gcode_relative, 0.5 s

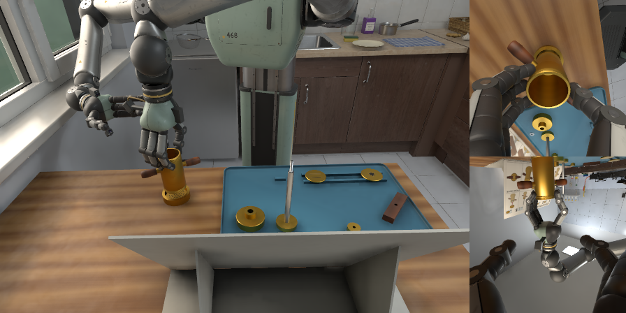R 479 -250 166, 34 94 0, -94 34 0, 86, tips 0 -53 145, 23 102 129, 0 51 146, -23 102 129. L 550 -67 127, -1 -1 -100, -99 11 0, 49, tips 0 34 144, 23 -24 147, 0 -33 147, -23 -22 146. Base. Camera 1038 292 505, -78 -31 -55, -35 94 -3

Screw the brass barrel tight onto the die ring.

T2 G91 G1 X-0.4 Y1.4 Z-9.1 A-1.2 B0.6 C0.0 S34.8
